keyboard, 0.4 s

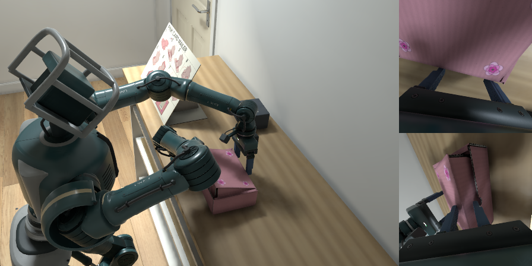R 56 885 940, 63 75 21, -71 66 -23, 35. L 185 927 1014, 3 100 -9, -31 9 95, 90. Base. Camera 989, 2 62 79, 100 -4 0

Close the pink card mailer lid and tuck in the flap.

R> a10 r5 s3 k9 q1 j27 z12
